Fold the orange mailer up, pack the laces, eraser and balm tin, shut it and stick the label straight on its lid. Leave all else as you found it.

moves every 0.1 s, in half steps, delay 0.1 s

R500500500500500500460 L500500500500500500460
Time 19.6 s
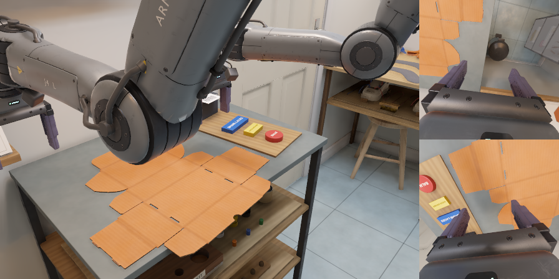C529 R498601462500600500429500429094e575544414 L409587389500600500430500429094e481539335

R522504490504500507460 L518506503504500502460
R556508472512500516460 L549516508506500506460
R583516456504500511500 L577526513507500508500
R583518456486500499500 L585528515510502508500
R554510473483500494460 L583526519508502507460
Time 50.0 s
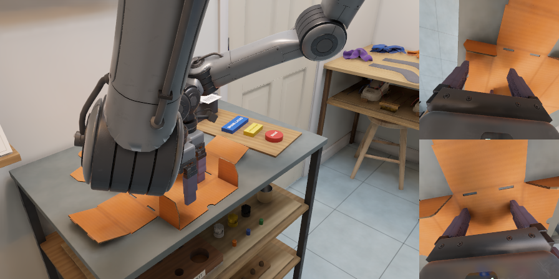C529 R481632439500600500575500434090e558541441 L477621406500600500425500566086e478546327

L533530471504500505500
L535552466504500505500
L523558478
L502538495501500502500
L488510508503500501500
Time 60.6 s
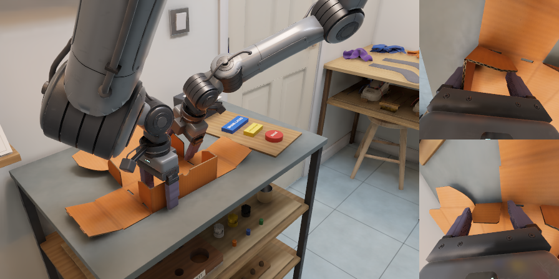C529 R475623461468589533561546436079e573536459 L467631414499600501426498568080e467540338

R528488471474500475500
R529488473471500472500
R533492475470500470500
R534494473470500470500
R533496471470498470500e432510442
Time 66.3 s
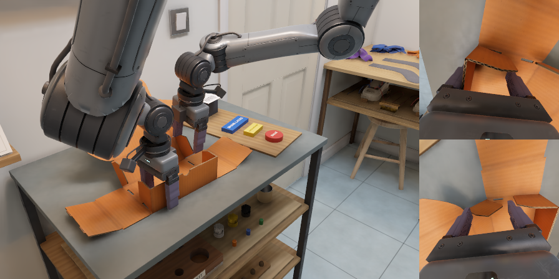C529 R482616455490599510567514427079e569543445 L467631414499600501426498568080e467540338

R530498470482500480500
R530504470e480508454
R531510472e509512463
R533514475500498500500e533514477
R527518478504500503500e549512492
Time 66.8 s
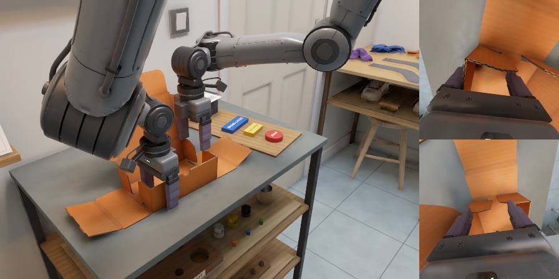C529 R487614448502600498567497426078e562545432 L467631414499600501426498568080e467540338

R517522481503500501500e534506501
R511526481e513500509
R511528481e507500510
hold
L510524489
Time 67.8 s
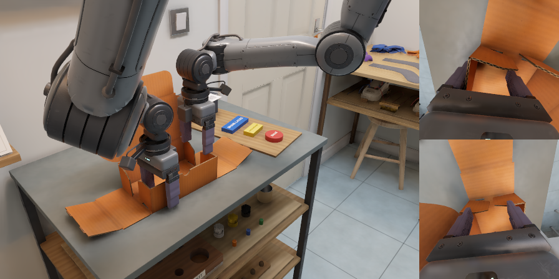C529 R488615446499600500567501426076e567547430 L468629413501600499426501568080e467540338

R515526486499500498500 L504410498498500496460e496492520
L501432506502498499460e447464528
L493466495498494501460e402434523
L486488471495492498500e416440509
L488490470496492497460e454468498
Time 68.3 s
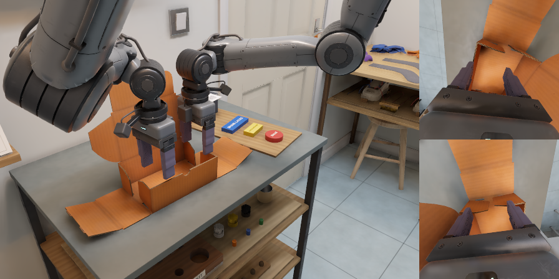C529 R488615446499600500567501426077e567547430 L466611413501600499424502565053e453530342

L478492468497482499468e465480483
L452496455498464501500e452470465
L428500439499448503500e444460447
L419502433499440503500e444456443
L422508435501438502500e458466445
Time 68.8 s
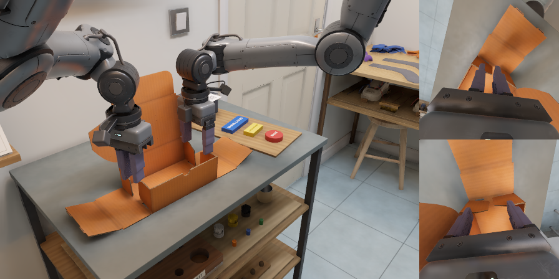C529 R488615446499600500567501426077e567547430 L453610402500600499407501538021e443524334

L429514445501436502500e478484450
L437520453499434503500
L441522460499434503500
L442524462500436504500
L443524461500436504500
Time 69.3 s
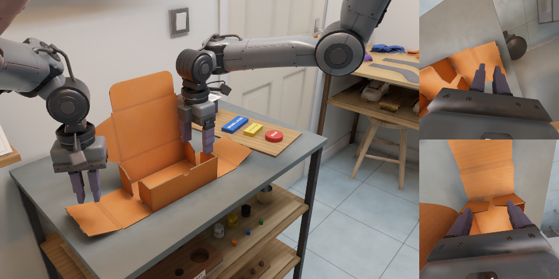C529 R488615446499600500567501426077e567547430 L433614390499600499403499476021e437519322

L446522462499438503500
L452522465499444503500
L466516474499460503500
L487508486501482502500
hold
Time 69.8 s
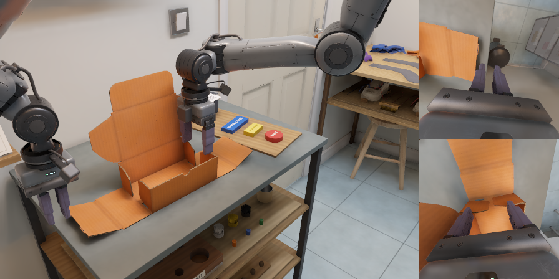C529 R488615446499600500567501426077e567547430 L419619383497600497426496433021e438521318

hold
L504502494
hold
L506502490
L506504490
L505504491
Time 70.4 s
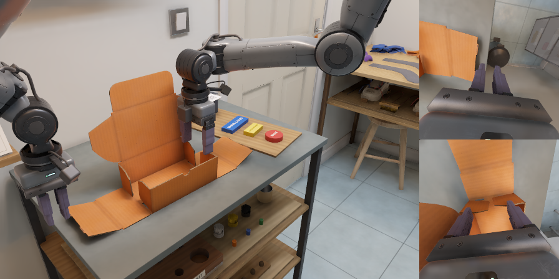C529 R488615446499600500567501426077e567547430 L420619382497600498426496432021e439521317

hold
hold
L507532497
L509560500
L518554505
L520528508501500497508
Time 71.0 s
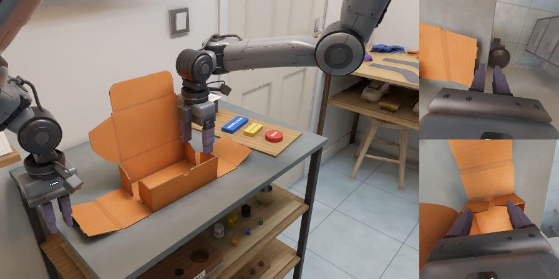C529 R488615446499600500567501426077e567547430 L420626382497600498426496432021e440523319

L523496511512500492500
L524470513525500488520
L527454516533498486500
L528446517535498485531e493482426
L535450521536498487500e498484432
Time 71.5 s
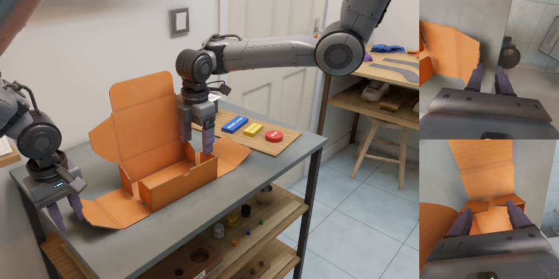C529 R488615446500600500567501426077e567547430 L424622386504599514427512433038e441523311

L535456521535496490513
L538466524531494492500
L543476530528494493500
L548490539525494492500
L550502545523494493500
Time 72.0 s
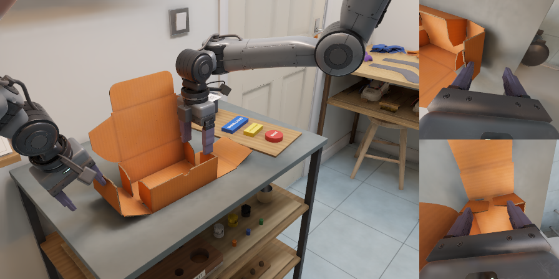C529 R488615446499600500567501426077e567547430 L433611394511589544432539438065e443521296

L548516550519494498500
L547526553511494504488
L543524548503494512500
L537516544502494517475
L528506535497494521500
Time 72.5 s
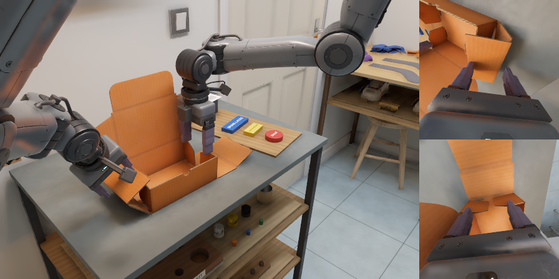C529 R488615446499600500567501426077e567547430 L446614409507582557435547440065e451529299

L521496530494494525500
L514500524492494530500e509512524
L510510522491496533500
L504520513489496532500
L500530504486498531500
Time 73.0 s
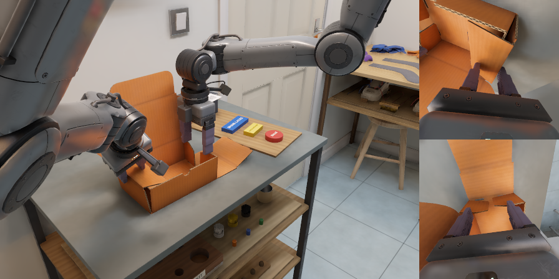C529 R488615446500600500567500426077e567547430 L450615418483584552429526435041e455534306

L493534495485500529497
L485534487486500527500
L486522485491498518500
hold
hold
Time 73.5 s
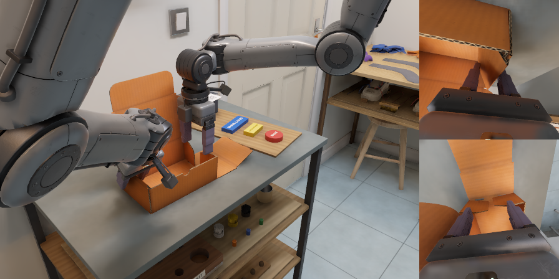C529 R488615446499600500567501426077e567547430 L448621419462582543426501433039e457536314

L498504492498500501473
hold
hold
L498504492
L498506492497500504500
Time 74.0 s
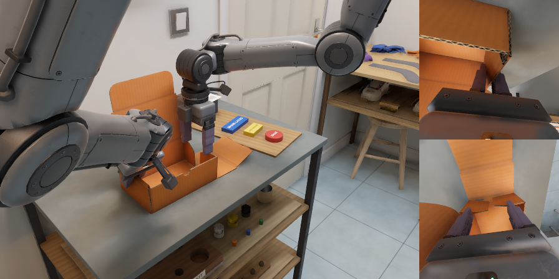C529 R488615446499600500567501426076e567547430 L448621418462582543426501433018e457536314

L496516491493500508492
L495528489487498511500
L497534490486498513500
L499538489489500510500
L502540490492500506500
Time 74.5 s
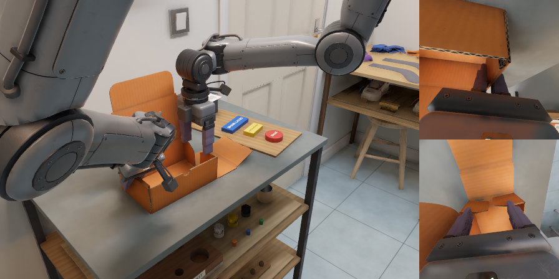C529 R488615446499600500567501426076e567547430 L447623418457582539427494432016e457537317

L504540489495500504504
L506536488497500504505
L507536488498500505504
L506534490503500512500
L505530491510500515500
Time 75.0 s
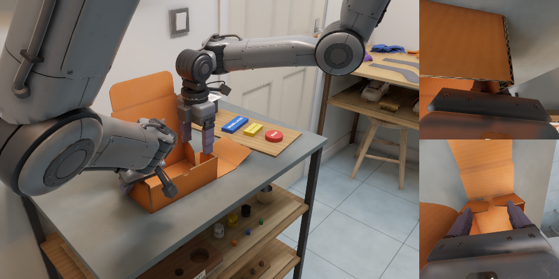C529 R488615446499600500567501426076e567547430 L447627418456582538427492432017e459537319

L505526493514502515500
L505528491513502518500
L506528490510502517500e509504522
Le509506522
hold
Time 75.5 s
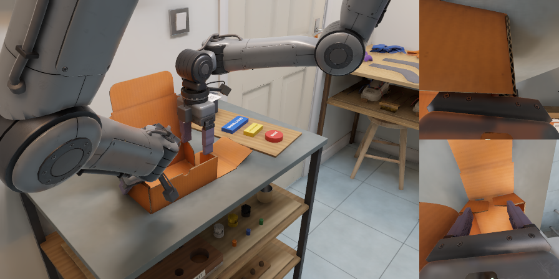C529 R488615446499600500567501426076e567547430 L446627419452577542427492432016e458537320

hold
hold
R519498489499504498460
R525476492499510498460e508510443
R538470510503528501460e522512436
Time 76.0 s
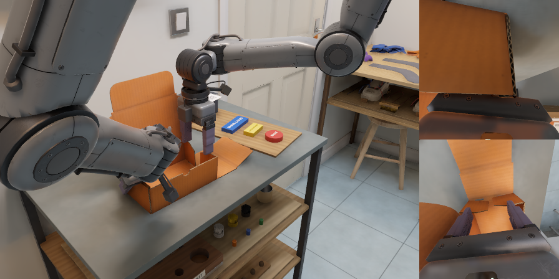C529 R489615445500600500567499425078e567547428 L446627419452577543427492432016e457537320

R557484521503550501460e539510452 L507532488
R569498529502562499460e550506465
R571504532502568499460e550502476
R564508540502570499463e546502489
R556514546502570499500e539500499
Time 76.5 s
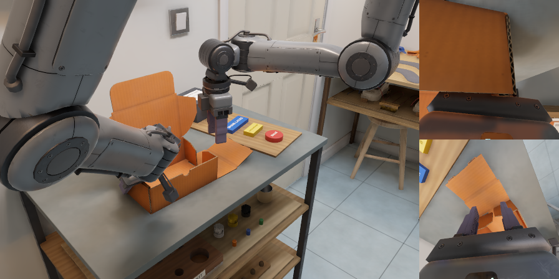C529 R503610451500600501525501403042e577550415 L446627419452577542427492432016e457537321

R549518552502570499500e533500509
R546520553502570499500e526500512
R544522554502570499500e520500515
R543522553502568499500
R539520550503564501500
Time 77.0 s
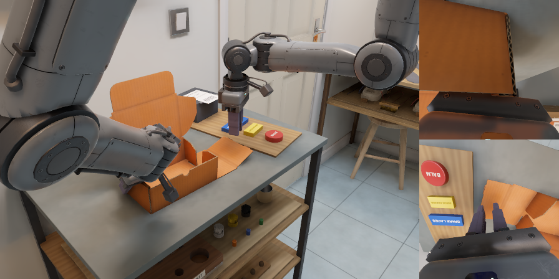C529 R516615466502600502458502409020e585550416 L446627419452577542427492432016e457537321

R534518543503554501500
R523510525500532500500
hold
hold
hold
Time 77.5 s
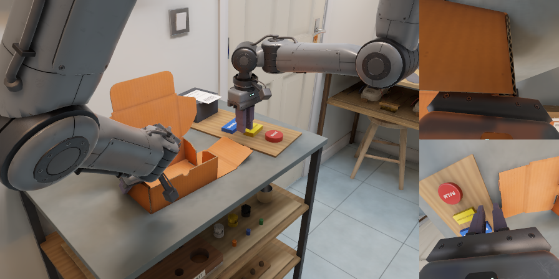C529 R522618476502600502426503433020e587550418 L446627419452577542427492432016e457537321

hold
R505502496
hold
R505502496
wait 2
R505536496 L506528488
R504566494 L506524490
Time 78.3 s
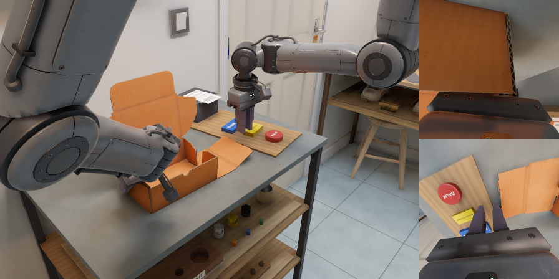C529 R522619476502600502426503432020e587550418 L446627419452577543427492432016e457537321

R500556491501502497500 L506522490
R490530485501502502508
R484498481494500514500 L505524491505500511500
R483470479488500526521
R479454475488500535500
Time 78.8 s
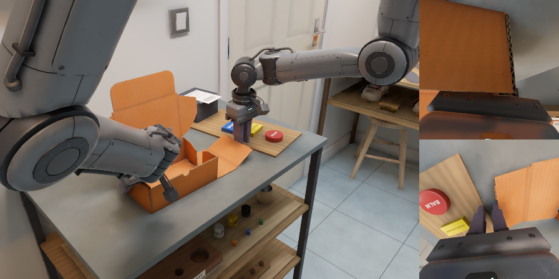C529 R520627473496600499426496433019e588549421 L446626419452576543427492432016e457537320

R484450477492500535500e459500424
R494470483497502521500e480498467 L506524490
R504492494e507500510
Re517500532
R503500496498498501514e517500532
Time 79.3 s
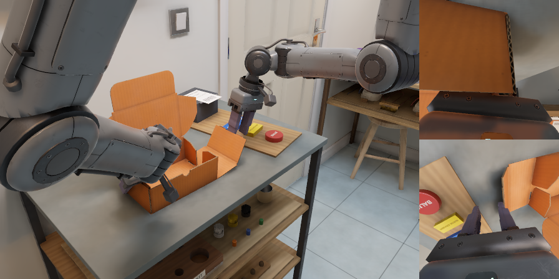C529 R517618470476597495427479435040e583550409 L446626419452576543427492432016e457537320

R490484485495500513500e508500512
R482466477494504525512
R471468463494506529500
R467476463496506529500
R459488460495506527500
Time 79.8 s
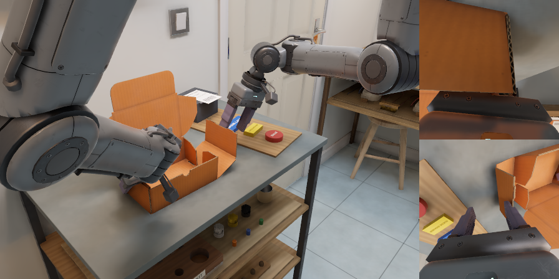C529 R511612465459591493431464438065e583550406 L446626419452576543427492432016e457537320

R451500457494506525500
R446514457501506520500
R444526458506506513488
R446524462511506504500
R450516471517506498475
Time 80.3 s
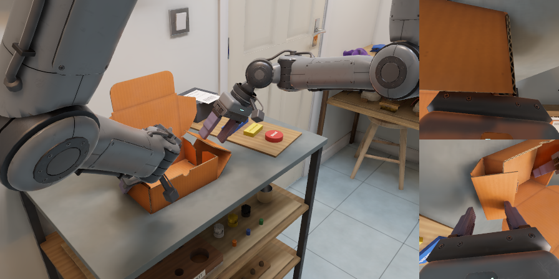C529 R496614454442582496435452441065e585548396 L446626419452576543427492432016e457537320

R460506477522506494500
R470496483525506492500
R474498488529506491500
R479506493532506489500
R487520495531504485500
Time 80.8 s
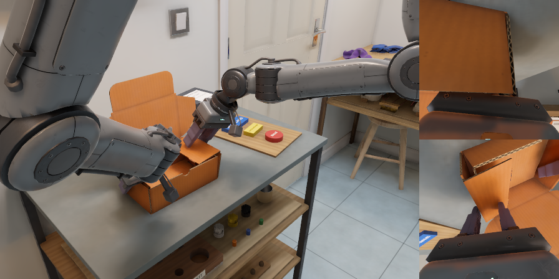C529 R485614449448583518429470436041e590547394 L446626419451576543427492432016e457537321

R494530501530502483500
R504534509529502482500
R514536515527502483490
R513522514516500488470
R510508506506500495500
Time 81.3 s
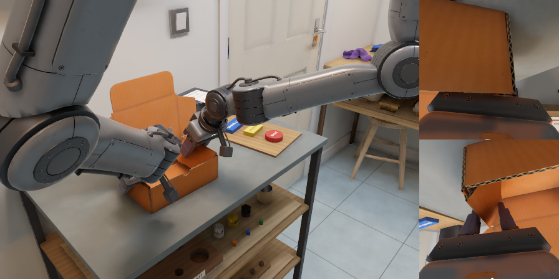C529 R484621451460582541426498433041e586549402 L446626419451576543427492432016e458537321

hold
hold
hold
R505504502
R508514503505502493500
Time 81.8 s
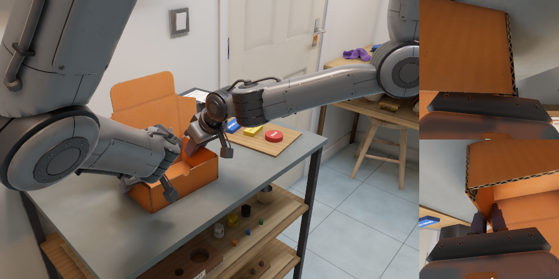C529 R484622451460582542426499432017e586549403 L446626419451576543427492432016e457537321

R509526505510502489493
R508534503510500489500
R510536502509500487500
R511536499
R509536496
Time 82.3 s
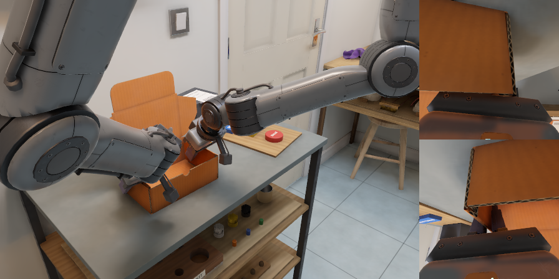C529 R485626452466581548426509433016e582549404 L446626419451576543427492432016e457537321

R510534493501500497500
R510532493504500500500
R508530494509500505500
R505528496515500508500
R505528497519498511500
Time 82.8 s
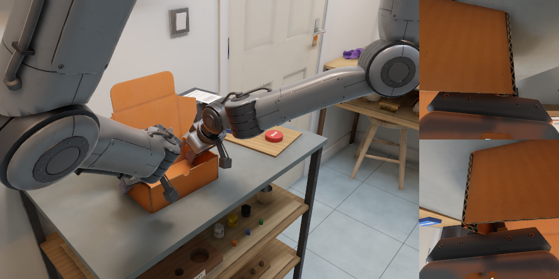C529 R485627453465580549425508434016e581549404 L446626419451576543427492432016e457537320

R506526495519498511500
R506526495516498510500
R508528494
hold
hold
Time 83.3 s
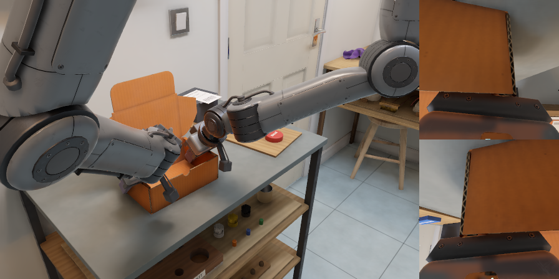C529 R484627453462577552425508434016e582549404 L446626419451576543427492432016e457537320

hold
R505514493503498507519 L506516490504500500519
R503504492495498507500 L507510492505502491500
R503502492491498504500 L509510491498502487500
R503502492489496501500 L509510491494502487500
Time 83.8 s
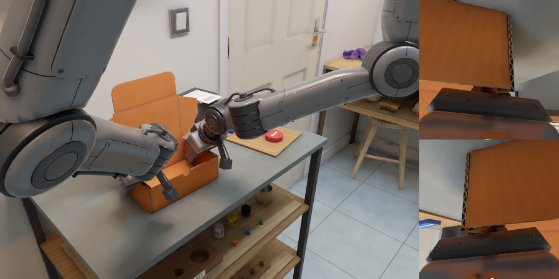C529 R484627452462580546425503434015e583550404 L447626418457579544427498432015e457537318

R503502496494498501500 L506508495497502493500
hold
hold
L500502500
hold
hold
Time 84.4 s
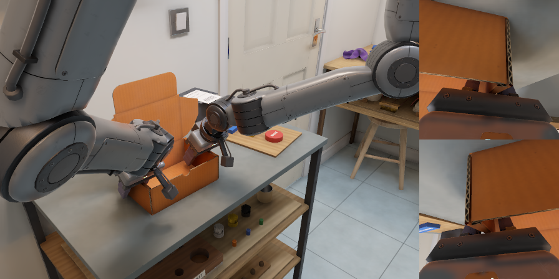C529 R485627451461582543426500433035e584549404 L448627418461582542426499433035e457537317

hold
hold
R496502502
R495502503
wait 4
Le522514491
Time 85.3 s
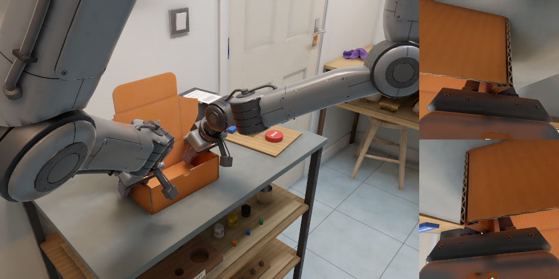C529 R484628452461582543426500433035e584549404 L448627418461582542426499433035e457537317

Le541524483
Le546524485
Le548522488
L501502502e547520491
L500502500e533514495
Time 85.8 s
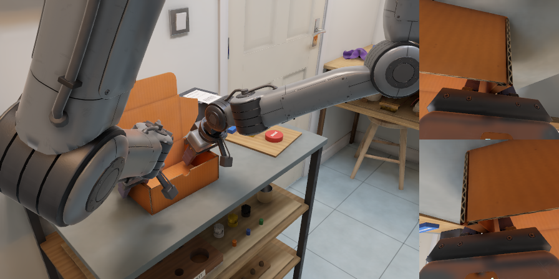C529 R484628452461582543426500433035e584549404 L448627417462582542426500433035e467542313

hold
R500500500
hold
hold
R515470484 L516468483
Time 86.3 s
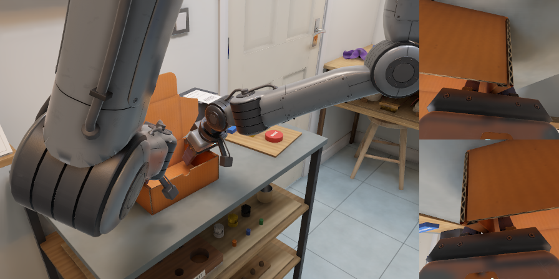C529 R484627452461582543426500433035e584549404 L448627417461582542426499433035e471543313

R531438467 L530434466500500500515
R541430460499502498500 L533424453497502499500
R542432473497506499533 L520426455491508500500
R547446502495518498500 L493442457475522499500e503492456
R556466529490532498500 L468460456459534498500e529508477
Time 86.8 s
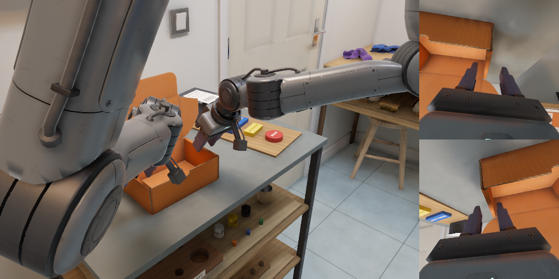C529 R495610445465583543422499438035e595548398 L453609406465586537420494440050e469540298

R562478555488544499500 L450468455454540498500e548522508
R567484574486552498500 L445470455453542498500e563532539
R557494590483558497500 L442470463453546498500e574538580
R542508606483564497500 L438470481454552493500e569534620
R528516618481564498500 L434468510461558488500e545516654
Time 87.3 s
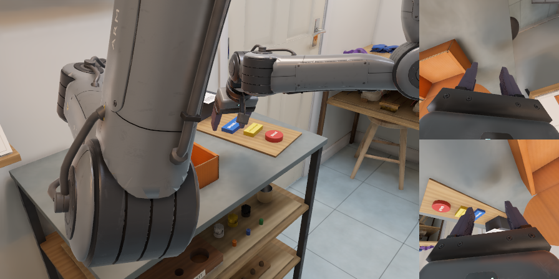C529 R510607464485589543403494478068e591548398 L440602396476596511404479479050e482546306

R520522621481562498500 L437466544470562483500e507494667
R520524619483562497500 L444468564477560480500e474472654
R518524616484562499500 L453470569483552479500e454460622
R514520604484554499500 L469478551490536485500
R514516584486544498500 L488492521497516493500
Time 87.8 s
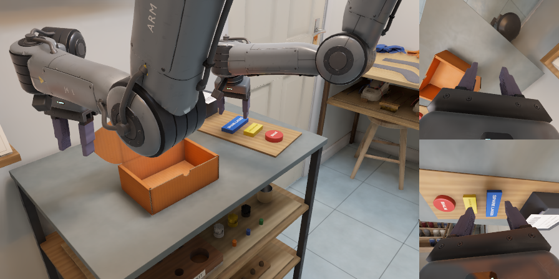C529 R516614499510596527410498543068e560546422 L424593410496600497407497537050e480542349

R513512554493530499500
R506506522497512499500
hold
R500500500
hold
L500500500
